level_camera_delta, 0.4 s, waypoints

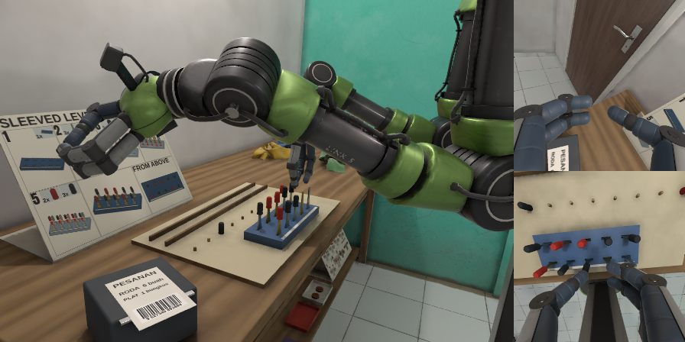R 110 237 809, 0 100 0, 47 1 88, 26, tips 0 -25 148, 12 18 146, -12 18 146. L -230 102 422, -84 51 -20, -39 -32 86, 20, tips 0 19 130, 12 -18 131, -12 -18 130. Base. Camera 364, 1 27 96, 100 -4 0

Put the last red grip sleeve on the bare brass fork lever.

R484477604501500500495t500505497i500500500m500500500 L500500500500500500501t500500500i500500500m500500500 B500500500
